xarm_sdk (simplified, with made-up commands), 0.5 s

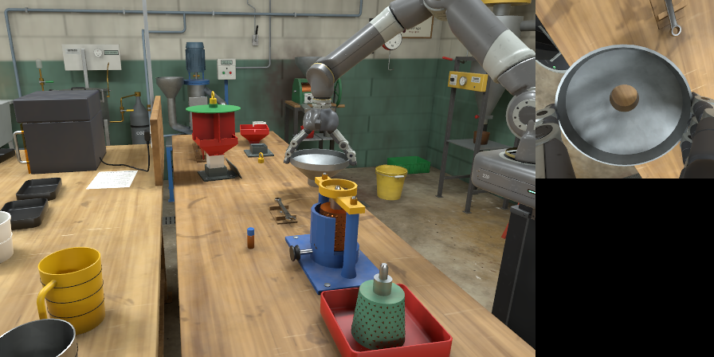R 328 -544 119, 0 -1 -100, 80 -61 1, 152, tips 0 -110 164, 30 103 170, 0 106 167, -30 102 170. Camera 982 648 486, -35 -89 -30, -93 37 0
arm.set_servo_cartesian([327.6, -543.9, 119.0, 179.7, 0.3, 52.8])
arm.set_gripper_position(850)
arm.move_thumb(0.0, -109.7, 163.8)
arm.move_index(30.3, 102.7, 170.0)
arm.move_middle(0.0, 106.1, 167.2)
arm.move_ring(-30.3, 102.1, 170.0)

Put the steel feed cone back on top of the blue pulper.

arm.set_servo_cartesian([365.8, -456.1, 176.6, 179.9, -0.1, 65.7])
arm.move_thumb(0.0, -94.7, 171.8)
arm.move_index(30.3, 94.8, 174.1)
arm.move_middle(0.0, 97.0, 172.1)
arm.move_ring(-30.3, 92.7, 174.6)
